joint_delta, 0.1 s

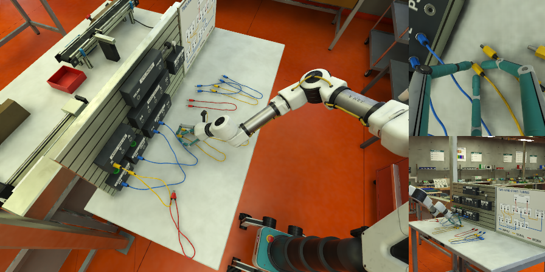R joints 56 52 -93 91 10 -41 -94, 727 -306 15, 72 -3 -69, -69 3 -72, 21, tips 0 -18 200, 15 7 199, -15 7 199. Torso joints 475. Base. Camera 471 135 899, 14 -47 -87, -95 -32 2

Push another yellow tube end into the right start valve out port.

R499499499498501501500480t500505500i480490492m520490492 B500500500
